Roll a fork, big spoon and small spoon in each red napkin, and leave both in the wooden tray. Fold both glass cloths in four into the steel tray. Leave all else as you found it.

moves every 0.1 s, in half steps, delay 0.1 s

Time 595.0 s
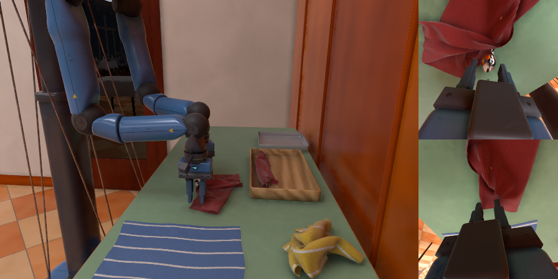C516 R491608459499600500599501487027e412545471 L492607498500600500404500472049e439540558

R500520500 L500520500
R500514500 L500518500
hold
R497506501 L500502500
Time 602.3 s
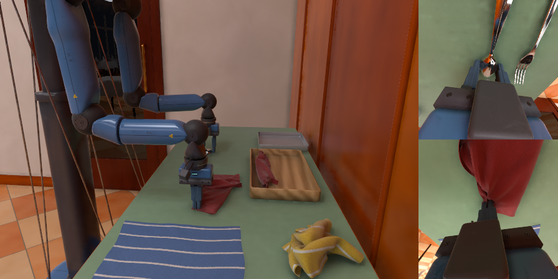C516 R491611459500600500599500487002e412545471 L500611585500600499401500513038e421545579

hold
hold
L500500500
hold
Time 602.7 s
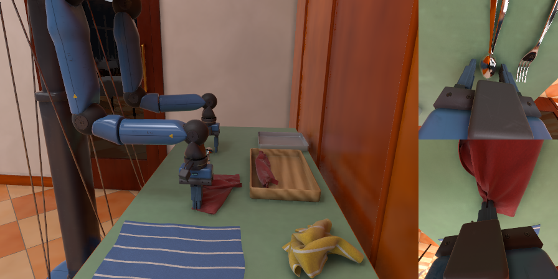C516 R491611459500600500599500487002e412545471 L500611586500600500401500513054e421545579

hold
L501484498
L499470496
L500460494
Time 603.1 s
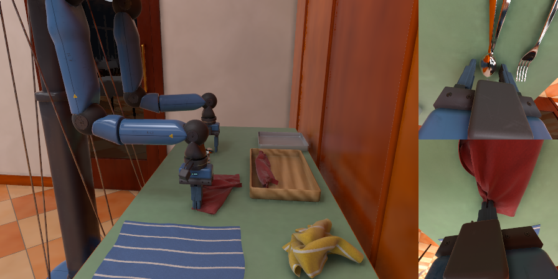C516 R491611459500600500599500487002e412545471 L500609586500600500401500513054e420545579

L500456494
L500460494
L499468491
L498480482
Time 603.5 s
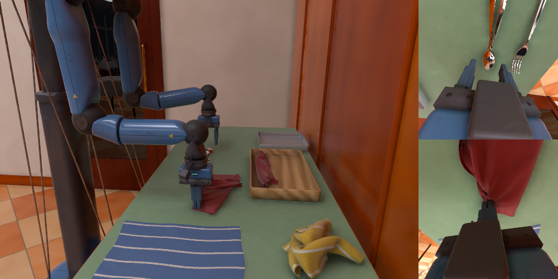C516 R491611459500600500599500487002e412545471 L500601585501600500401501513054e420545579

L500490470499500502496
L499494453
L499494436
L499496419
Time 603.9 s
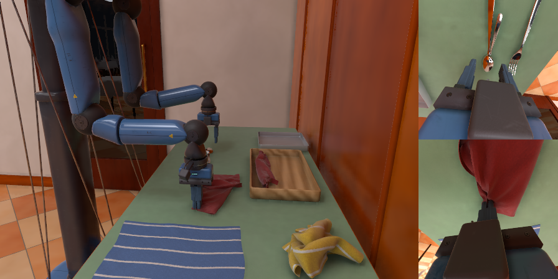C516 R491611459500600500599500487002e412545471 L500598578500600500401500513050e420545579

L500496409498500499495
L499496400
L499496394
L498496391
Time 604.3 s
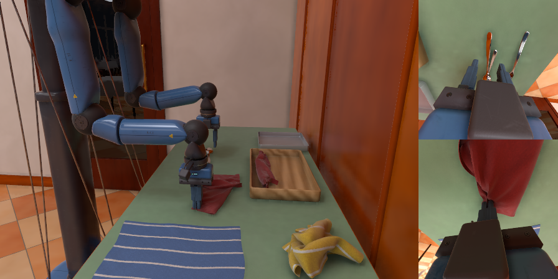C516 R491611459500600500599500487002e412545471 L500597559500600500401500513045e423545579

L498498391500500500496
L499498394
L500498398
L500498409
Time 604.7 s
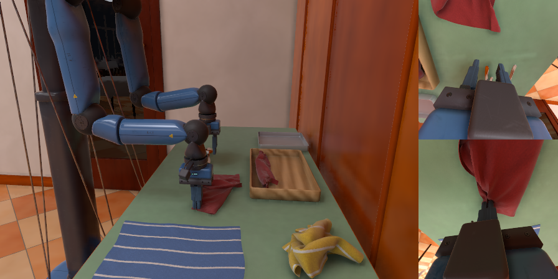C516 R491611459500600500599500487002e412545471 L499596535500600501401500513041e430544574

L499498419497500501495
L499498436
L499498453
L500498475
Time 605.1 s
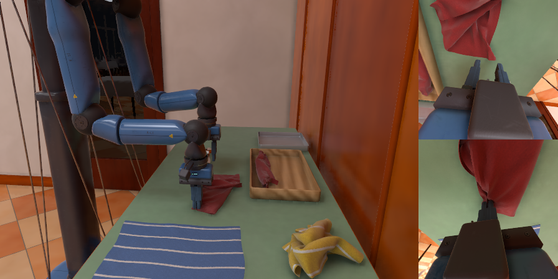C516 R491611459500600500599500487002e412545471 L499596516500600500401500513036e437542565

hold
hold
hold
L501510503
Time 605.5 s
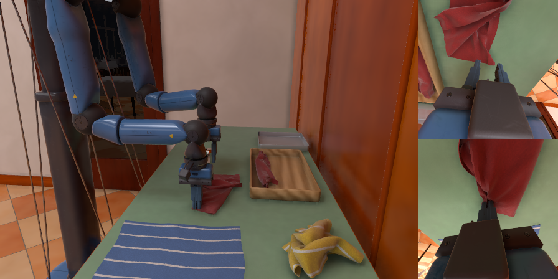C516 R491611459500600500599500487002e412545471 L499595514500600500401500513036e438542565

L500520506
L498526512
L500530513500500500497
L499532510500500500497
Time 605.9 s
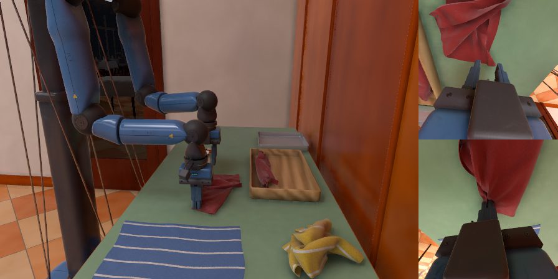C516 R491611459500600500599500487002e412545471 L499599516500600500401500513036e437542566

L499530508
L501528504
L500526500
L501522498
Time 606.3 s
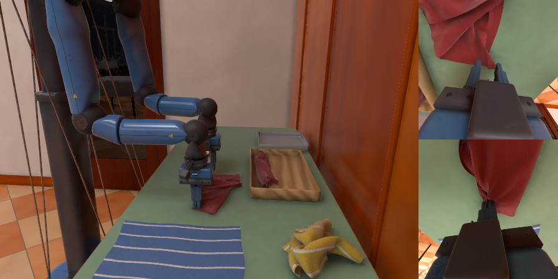C516 R491611459500600500599500487002e412545471 L499607517500600500401500513033e436542567

L500520500
L500518500
L500514500
L501508498
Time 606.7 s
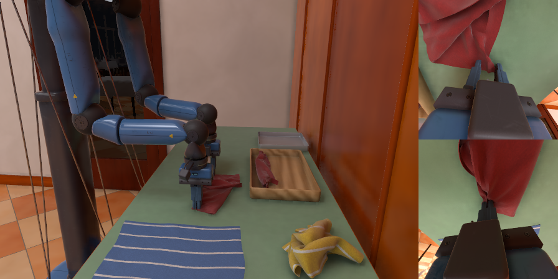C516 R491611459500600500599500487002e412545471 L499611517500600500401500513033e437542566

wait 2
L500504500500500500490
L500504500500500500490
L500504500500500500490
hold
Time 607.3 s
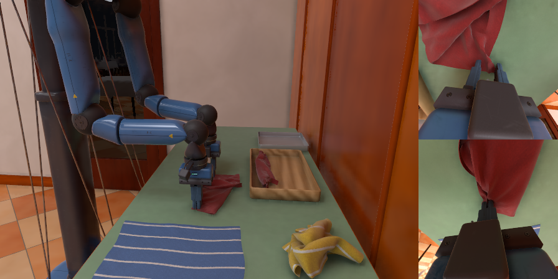C516 R491611459500600500599500487002e412545471 L499611517500600500401500513033e437542566

hold
L500504500500500500493
hold
hold
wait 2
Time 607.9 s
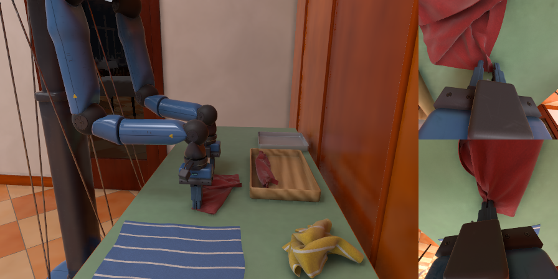C516 R491611459501600500599500487002e412545471 L499611517500600500401500513021e437542566

hold
hold
L500504500500500500491
L500504500500500500491
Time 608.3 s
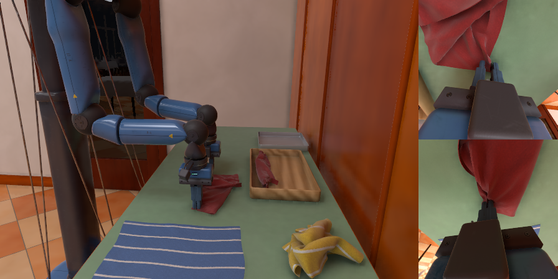C516 R491611459500600500599500487002e412545471 L499611517500600500401500513010e437542566

L498504499500500500495
hold
hold
hold
hold
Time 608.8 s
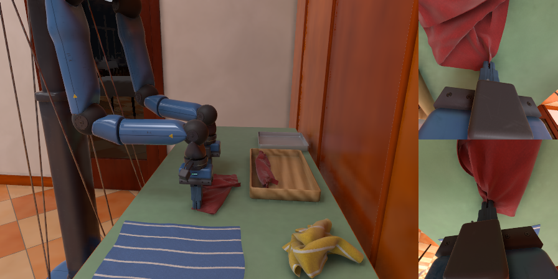C516 R491611459500600500599500487002e412545471 L499611517500600500401500513002e436542566

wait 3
R496494499500500500500 L500494500501500498500
R497482497499500497500 L500482500
R501470496499500496500 L502470501499500496500
R501464496500500494500 L502462501500500494500
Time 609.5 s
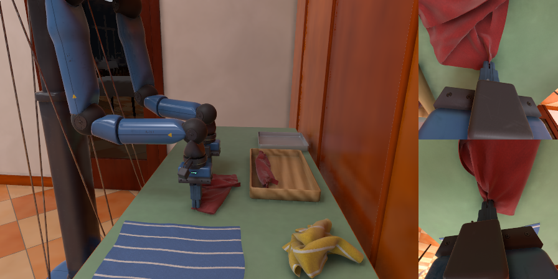C516 R490609458502600500599498487002e411545472 L499609517502600500401502513002e435543567

R501458496498500493500 L502456501500500494500
R501454496498500493500 L502454501498500493500
R504452495498500493500 L502454501498500493500
R504452495499500491500 L502452501499500491500
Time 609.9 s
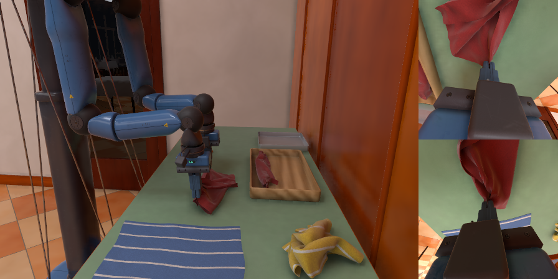C516 R491600457507600499599493487002e409545472 L499600517506600499401507513002e434543568

R504452495499500491500 L504450499499500491500
R504452495499500491500 L504452499499500491500
R504452495500500489500 L504452499500500489500
R506452496498500489500 L506452500500500487500
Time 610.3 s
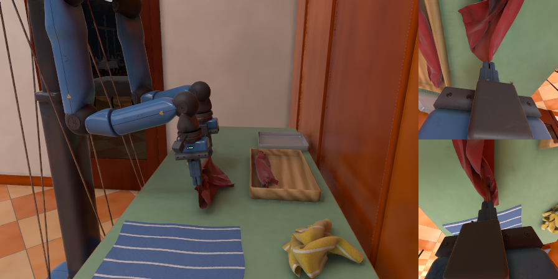C516 R492588456514599498598485487002e406545472 L500588517514599498402514513002e432544570

R510450495498500487500 L509450499498500487500
R513448494499500485500 L511448500497500484500
R513448494498500482500 L513446498498500482500
R513446494496500482500 L515446499498500482500
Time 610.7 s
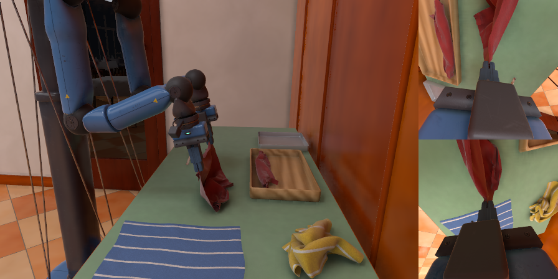C516 R494577455525597497596475487002e405545473 L502576517525597496404526513002e430544570

R515444493498500482500 L518446498498500482500
R517446493498500482500 L518446498498500482500
R517448493498500482500 L518446498498500482500
R518448496498500482500 L518448498498500482500
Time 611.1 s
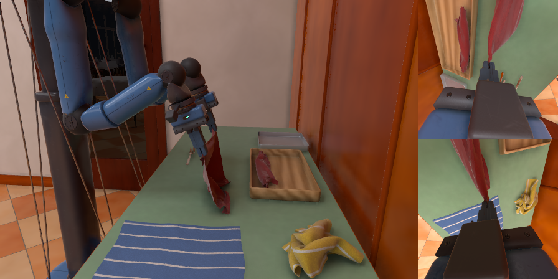C516 R498564453538592495591461488002e405545473 L506564517538592495409539512002e431544569

R518450496498500482500 L520450498498500482500
R518452496497500484500 L520452498500500483500
R519452494497500484500 L520452498499500485500
R521452495499500485500 L522452497498500487500
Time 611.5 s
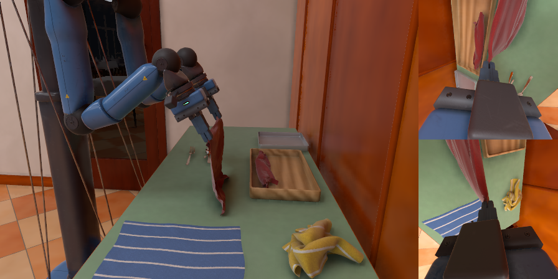C516 R501555453548587493586451488002e406545472 L510554516549587494414549512002e432543568

R525454496498500487500 L525454496498498487500
R527452497498500487500 L527454497499498485500
R527452495498500487500 L527452497499500485500
R529454495499500485500 L527452497498500487500
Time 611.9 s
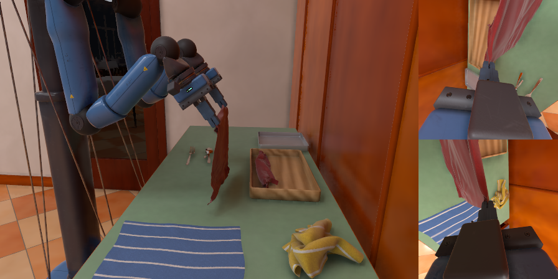C516 R506544452558581492581442489002e411545471 L515544516558581493419558510002e435542565

R529456497498500487500 L529456497498500487500
R527458497498500489500 L529458497498500487500
R523462495498500489500 L525462496498500489500
R521466495500500489500 L522466497497500490500
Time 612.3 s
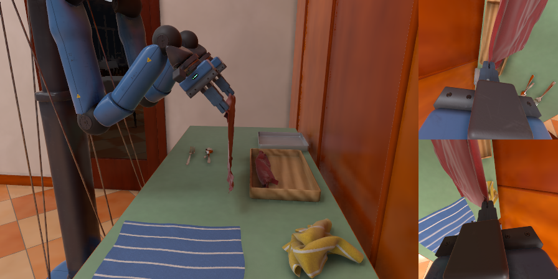C516 R513534451565575491575434490002e418544470 L521534515566575492426566510002e439541562

R518474498499500491500 L518474498498500493500
R513480498 L511480498500500494500
R507488498499500497500 L506488500
hold
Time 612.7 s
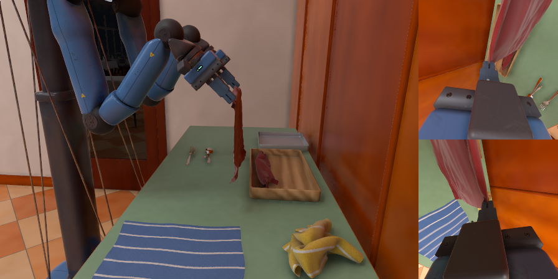C516 R517528450570571491570430491002e422543468 L526527514570571491430571509002e442540559

hold
hold
hold
hold
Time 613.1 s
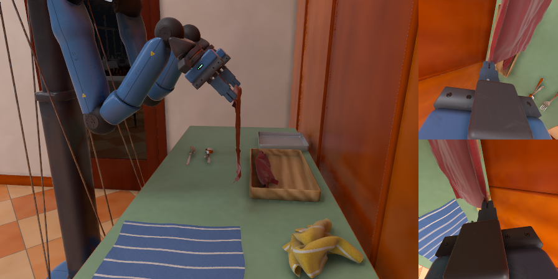C516 R517527450570571491570429491002e422543468 L526527514570571491430571509002e442540559

hold
hold
hold
R503508499 L502508501499500502500
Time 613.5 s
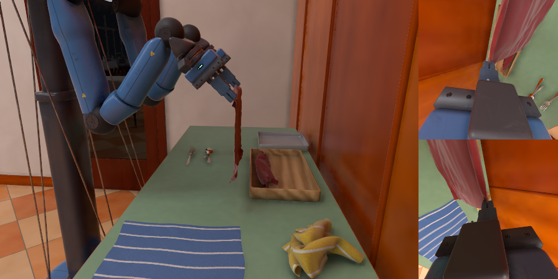C516 R517527450570571491570429491002e422543468 L526527514570571491430571509002e442540559

R505518498501500503500 L506518500
R507524498501500504500 L508524501501500504500
R510528497500500506500 L510528501502500507500
R510534497500500506500 L510532501502500507500
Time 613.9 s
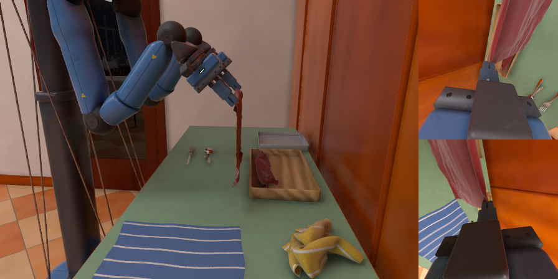C516 R518531449569572491571431491002e422543469 L527531514569572491428569509002e441540560

R510534497500500506500 L508534501500500506500
R507532498500500506500 L506532500501500504500
R503530499501502504500 L504532501501500504500
R494528500501502504500 L497528503501500504500
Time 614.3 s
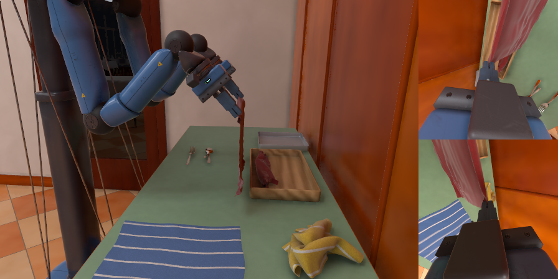C516 R520539449565576491575435491002e421543469 L529538514565576491425565510002e441540561

R487526502501500504500 L489524502501500504500
R478522503501500504500 L478524503501500504500
R470522502501500504500 L469524504502500505500
R463524504501500504500 L464522506
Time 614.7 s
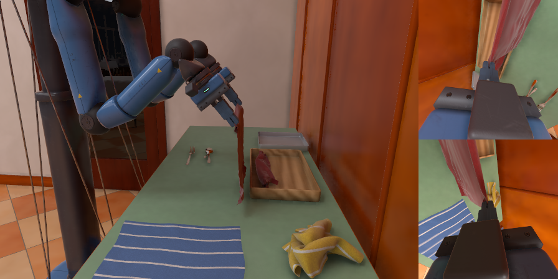C516 R518545449562578492577437490002e417544470 L527544514562578491423563510002e439541563

R460524505501500504500 L459524507501498504500
R460524505501500504500 L459526507501498504500
R460526505501500504500 L459528507501500504500
R461532503500500506500 L460532505502500507500
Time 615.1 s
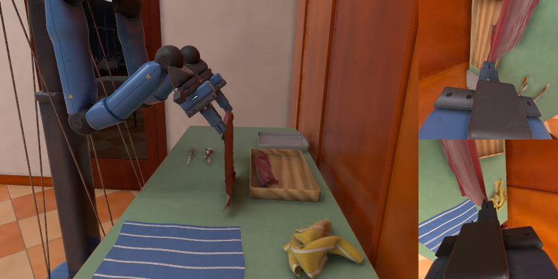C516 R509550450559580492579440489002e408545472 L518550516560580492421560510002e433543568

R461536503500500506500 L462534506501500509500
R460538505501500509500 L462536506501500509500
R460540505501500509500 L459540507501500509500
R458542504501500509500 L458542506501500509500
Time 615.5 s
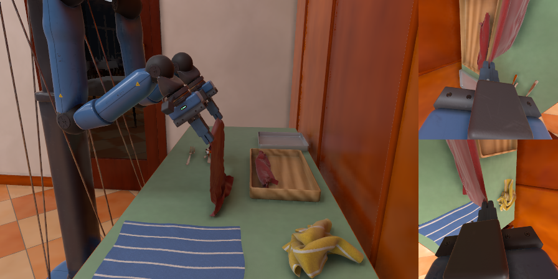C516 R499559452554584493583445489002e397544475 L508559517554584493417555511002e425544574

R456542506500502511500 L456544506501500509500
R456544506500502511500 L456546506502500511500
R456546506500500511500 L456546506502500511500
R456546504501500509500 L456546506501500509500
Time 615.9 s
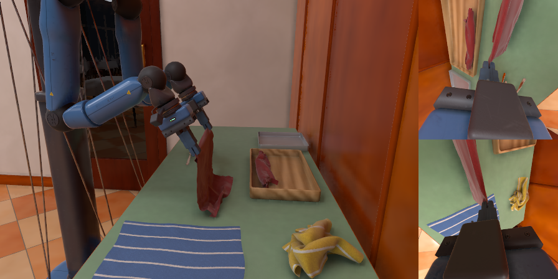C516 R490569453548588494587452488002e388543478 L498569518548588494413548511002e420545579

R456546504501500509500 L457548508501500509500
R456548506501500509500 L457548508501500509500
R456548506500500506500 L456548506501500509500
R454550505500500506500 L454550505502500507500
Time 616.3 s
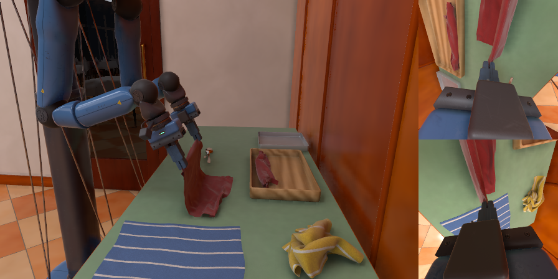C516 R481578454543590495590457488002e381541480 L490578519543590494411543512002e417545584

R454552505500500506500 L453552507502500507500
R454550505500500506500 L453552507500500506500
R456548506500500506500 L455550508500500506500
R458546506502500507500 L459544507501500509500
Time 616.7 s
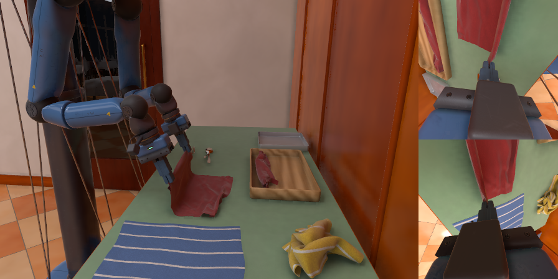C516 R470591456538592495592462488002e371537484 L478591521538592495408538512002e413544591

R463540504501500509500 L462540506501500509500
R465536503501500509500 L465538505501500509500
R467532503501500509500 L467534503501500509500
R469530504500500511500 L469532504500500511500
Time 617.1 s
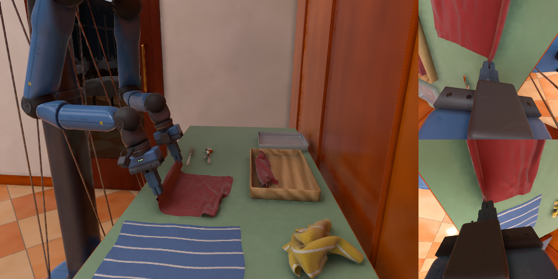C516 R462599457533594496594467488002e368535486 L471599522533594496406533512002e412543594

R469530504500500511500 L469530504502500511500
R471528503500500511500 L471526503502500511500
R476524502500500511500 L475522504500500511500
R480518502501502509500 L480520503501500509500
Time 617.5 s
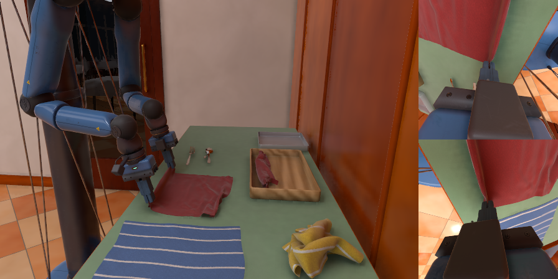C516 R455606458526597497596474488002e367534487 L464605523526597497404526512002e412543595

R485512501500502506500 L486516504502500507500
R491508501 L493506502
hold
L500500500
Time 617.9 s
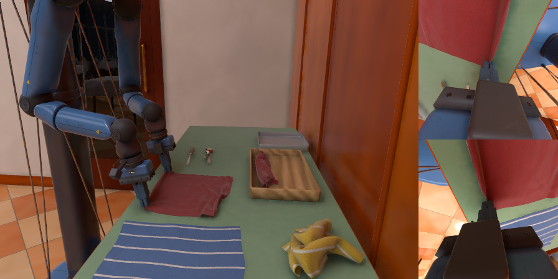C516 R452609458521598497597479487002e367534487 L461609523521598497403521512002e412543595

L500500500
R501498498500500500510 L500500500500500500510
R501498498500500500508 L500498500500500500508
hold
hold
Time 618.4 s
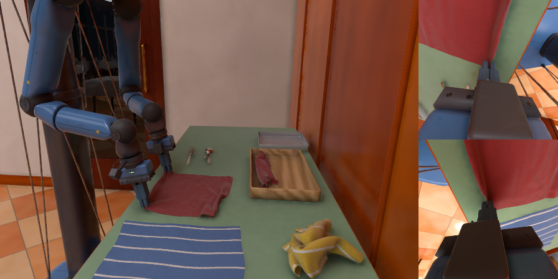C516 R452609458521598497597479487002e367534487 L461609523521598497403521512012e412543595

hold
hold
R500500500500500500511 L500500500500500500510
R500498500 L500498500
R500496500 L500496500
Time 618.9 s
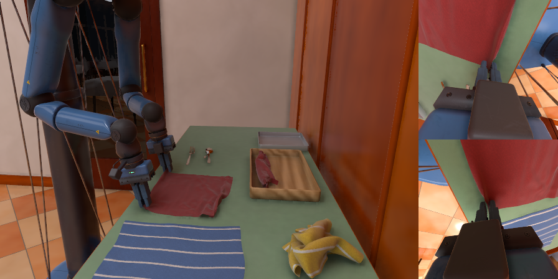C516 R452609458521598497597479487010e367534487 L461609523521598497403521512010e412543595

R496490501 L497490501
R494482500 L493482502
R492474499 L490474503
R490474499 L490470505
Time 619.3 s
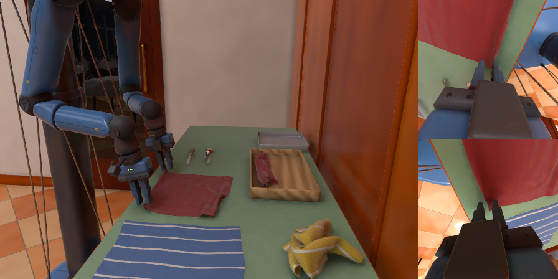C516 R451605458521598497597479487021e366533489 L460605524521598497403521512020e412543596

R494486500 L494480504
hold
hold
L501500498
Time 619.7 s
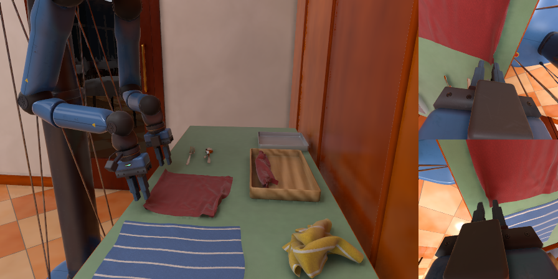C516 R450603458521598497597479487021e365533489 L459602524521598497403521512020e411542597

hold
R500498500
R503494499 L503496499
R507488498501500503500 L509488499499500502500
R513480498501500504500 L513482498501500504500
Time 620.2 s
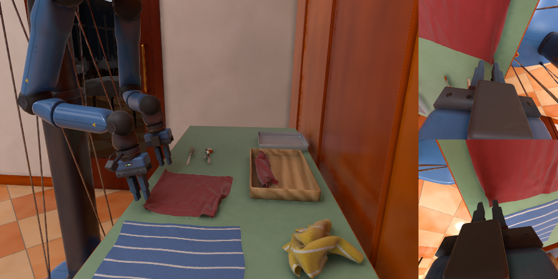C516 R450603458521598497597479487021e365533489 L459602524521598497403521512020e411543597

R518476498500500506500 L518478498501500504500
R522476497500498506500 L522478497501500504500
R524478498501500504500 L525480496502500505500
R530484498502500505500 L532484494502500505500
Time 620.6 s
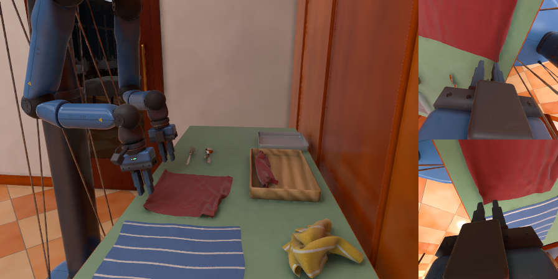C516 R454598457517598497598483487021e369536486 L463597524517598497402518512020e412543594

R541490497502500507500 L539490490500500506500
R556492498502500507503 L552494484500500506503
R568494498502500507500 L567494479502500507500
R581494499501500509500 L575494473502500507500
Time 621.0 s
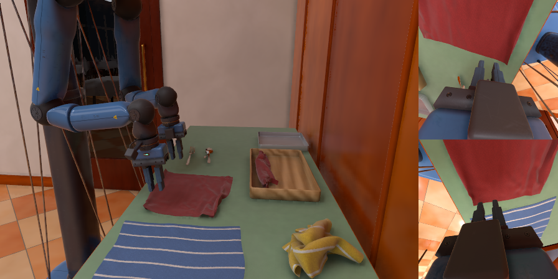C516 R465595457512599499598488487021e384542478 L474595521512599498402512513020e418545582

R589494501501500509500 L583496470502500507500
R590494502501500509503 L588496467501500509507
R590496502502498507500 L588494465502500507500
R589496501502500507500 L581494467502500507500
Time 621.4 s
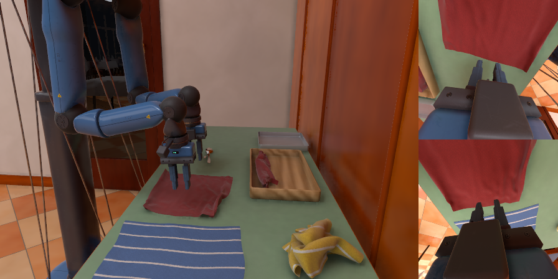C516 R482594457506600499599494487026e401545473 L490594515506600499401506513027e429544570

R580494502500500506500 L574496471500502506500
R567494502501500504504 L564496476501500504503
R552496501501500503500 L549496481501500503500
R534498501 L532496488
